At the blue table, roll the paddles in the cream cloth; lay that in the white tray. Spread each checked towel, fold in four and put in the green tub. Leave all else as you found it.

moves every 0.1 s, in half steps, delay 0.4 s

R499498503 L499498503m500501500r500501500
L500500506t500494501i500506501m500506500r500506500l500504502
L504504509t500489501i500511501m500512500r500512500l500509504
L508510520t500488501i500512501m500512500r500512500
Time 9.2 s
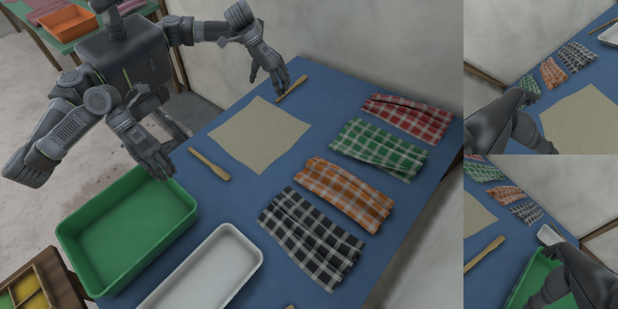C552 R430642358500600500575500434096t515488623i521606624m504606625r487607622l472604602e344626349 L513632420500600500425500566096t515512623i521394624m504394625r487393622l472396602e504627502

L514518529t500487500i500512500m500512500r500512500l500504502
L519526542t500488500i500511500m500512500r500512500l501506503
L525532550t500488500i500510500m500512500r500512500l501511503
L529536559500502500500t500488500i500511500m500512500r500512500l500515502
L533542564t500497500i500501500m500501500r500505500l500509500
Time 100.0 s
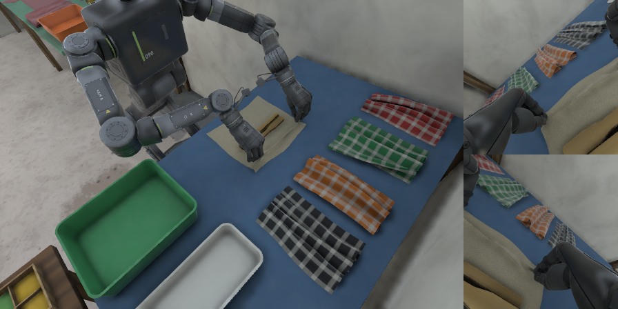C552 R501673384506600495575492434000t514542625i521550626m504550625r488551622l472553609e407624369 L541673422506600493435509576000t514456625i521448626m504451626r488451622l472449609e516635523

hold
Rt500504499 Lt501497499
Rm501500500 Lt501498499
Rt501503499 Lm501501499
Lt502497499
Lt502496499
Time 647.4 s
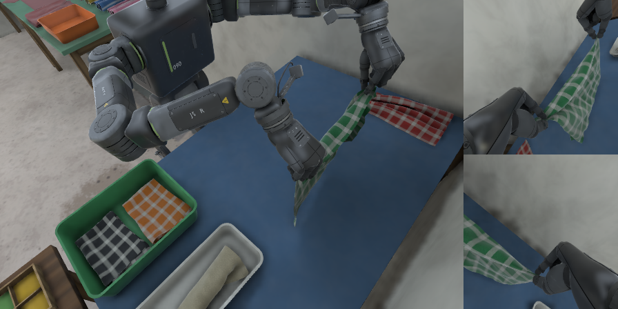C552 R525617326500600500575500434000t515536625i517551625m507544564r490543557l479541552e430591340 L575611382500600500465500594000t514462625i518448626m507456565r490458557l478459552e551593475

hold
hold
hold
hold
R490508508 L490508508500502500500
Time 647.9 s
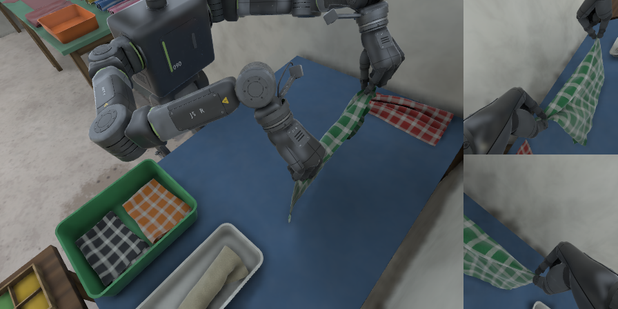C552 R525617326500600500575500434000t515536625i517551625m507544564r490543557l479541552e430591340 L575611382500600500465500594000t514462625i518448626m507456565r490458557l478459552e551593475

R481520517 L481520517500504500500
R469534526 L468536528500506500500
R463542531 L460544534e511528547
R460548534 L457554537
R459552536e460524488 L455556538
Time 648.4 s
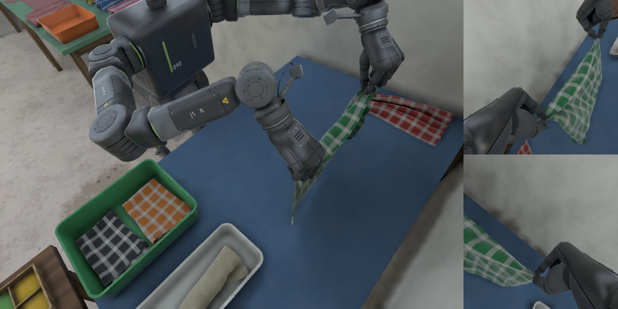C552 R524618326500600500575500434000t515536625i517551625m507544564r490543557l479541552e429592340 L574612383500600500466500594000t514462625i518448626m507456565r490458557l478459552e552595477

R455558538500500500500e459526489 L452562541501502502500
R453560539499500498500e457528490 L451564544
R450564542 L449568545
R451562544499500498500 L447568546
R449564545 L446570546
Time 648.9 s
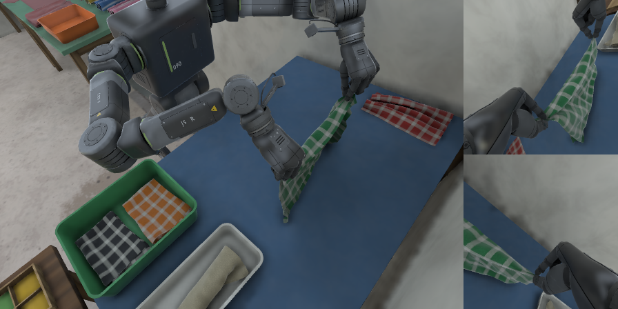C552 R515631335500600499575499434000t515536625i517551625m507544564r490543557l479541552e419598336 L563626392501600500468500595000t514462625i518448626m507456565r490458557l478459552e554602490

R448564543497500499500 L446570546
R448566543497500499500 L446570546
R449566545 L446570546
R451562544499500498500e466526501 L447568546
R450560542498500496500 L449566545
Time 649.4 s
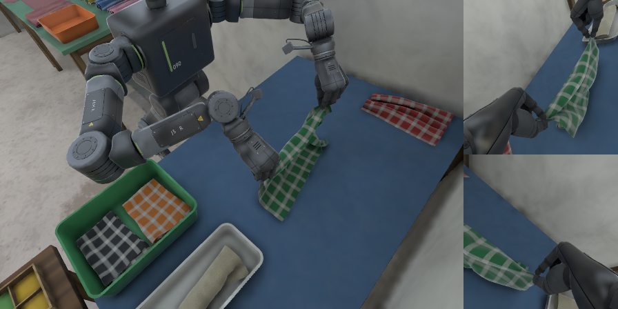C552 R504645344502600499575498434000t515536625i517551625m507544564r490543557l479541552e409607335 L552642402500600500469500595000t514462625i518448626m507456565r490458557l478459552e553611503

R455552538 L452560541
R457552537497500497500 L454558541
R460546534497500497500 L455554538
R462542533496500495500 L461550536
R465536530 L463544531
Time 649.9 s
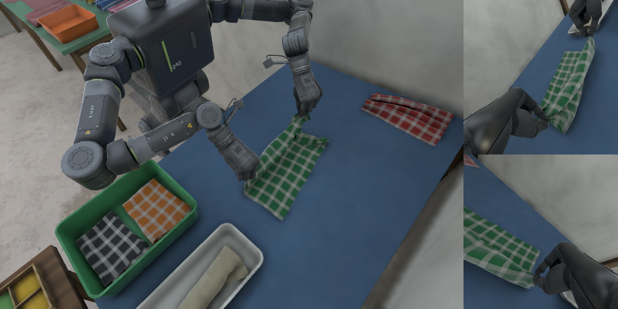C552 R492661355504600497575495434000t515536625i517551625m507544564r490543557l479541552e401614336 L540659413500600500469500595000t514462625i518448626m507456565r490458557l478459552e550619513

R468532528497500497500 L467538529e491510521
R471528525496500495500 L468532528
R474522521496500495500 L473524524
R479516517496500495500e488508503 L477518518
R486510512 L484512513
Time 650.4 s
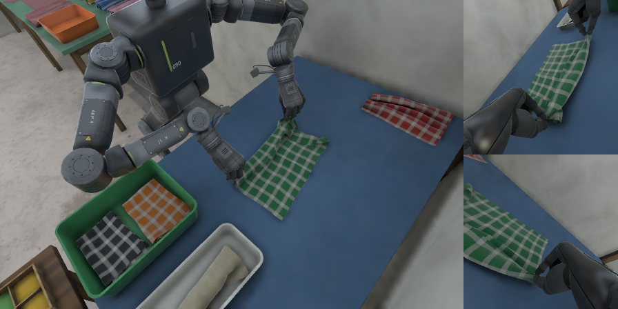C552 R484672362507600494574491434000t515536625i517551625m507544564r490543557l479541552e395621338 L530671421500600500469500595000t514462625i518448626m507456565r490458557l478459552e547623520

R492504508 L490506508
hold
hold
hold
hold
